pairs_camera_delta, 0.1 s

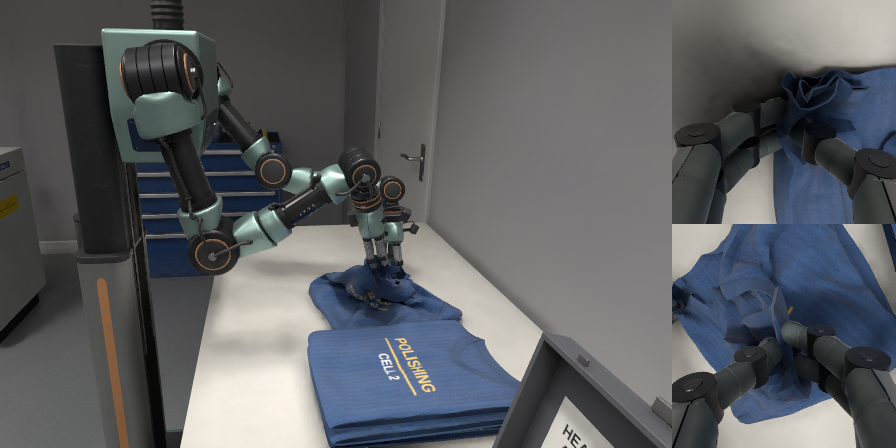R 99 78 1060, 23 79 57, -14 61 -78, 0, tips 0 -9 146, 12 6 148, -12 12 145. L 158 135 1352, 4 98 18, 31 16 -94, 0, tips 0 10 146, 12 -5 147, -12 -6 147. Base. Camera 559, 2 -95 -31

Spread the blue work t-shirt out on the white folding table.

R: position x=+0 y=+0 z=+0 grip=-1 thumb thumb_x=+0 thumb_y=+29 thumb_z=-19 index index_x=+0 index_y=-27 index_z=-15 middle middle_x=+0 middle_y=-19 middle_z=-8 | L: position x=-1 y=-3 z=-2 rotation rx=-0.4 ry=+0.0 rz=+0.1 thumb thumb_x=+0 thumb_y=-30 thumb_z=-18 index index_x=+0 index_y=+24 index_z=-13 middle middle_x=+0 middle_y=+23 middle_z=-13 | base forward=+0 left=+0 turn_left=+0.0
